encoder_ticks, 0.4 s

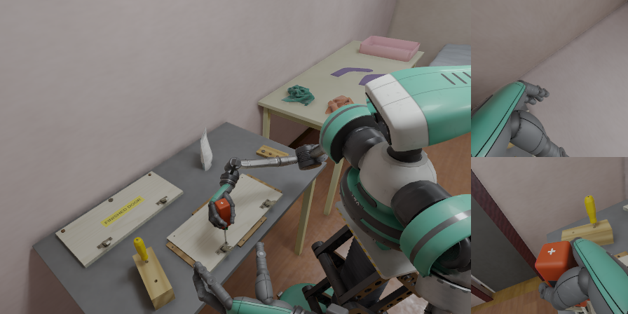R joints 3 37 0 104 95 -63 8, 443 -171 186, -19 85 -48, 97 22 1, 11, tips 15 31 123, 22 58 124, 4 56 123, -12 70 121, -28 72 109. L joints 25 26 13 121 79 -61 69, 489 173 507, 14 -99 8, -99 -14 1, 96, tips 15 12 123, 21 -106 124, 4 -106 125, -13 -107 122, -28 -104 102. Torso joints 333. Base. Camera 530 468 970, -15 -77 -61, -98 21 -3
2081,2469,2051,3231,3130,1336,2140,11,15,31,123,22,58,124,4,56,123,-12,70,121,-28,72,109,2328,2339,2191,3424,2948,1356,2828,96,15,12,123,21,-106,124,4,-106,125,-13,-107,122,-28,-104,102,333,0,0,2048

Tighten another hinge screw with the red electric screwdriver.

2081,2466,2049,3223,3128,1337,2131,0,16,43,120,21,55,123,4,56,123,-12,66,120,-27,70,109,2329,2339,2190,3422,2947,1356,2828,96,15,12,123,21,-106,124,4,-106,125,-13,-107,122,-28,-104,102,333,0,0,2048
